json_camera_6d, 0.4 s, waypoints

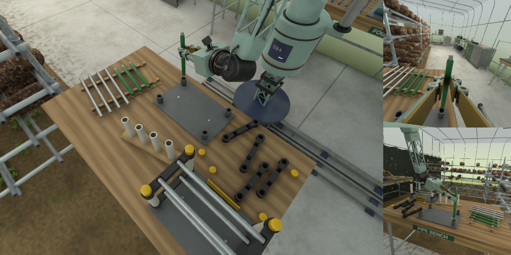R -31 -343 858, -53 -46 71, 82 -48 30, 18. Camera 777, 1 -53 -85
{"arm": {"position": [-0.031, -0.343, 0.858], "rotation": [-0.205, -0.748, -0.631, 0.822, -0.482, 0.304], "gripper": 0.018}}

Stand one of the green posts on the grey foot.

{"arm": {"position": [-0.032, -0.335, 0.870], "rotation": [-0.206, -0.749, -0.630, 0.822, -0.482, 0.304], "gripper": 0.000}}
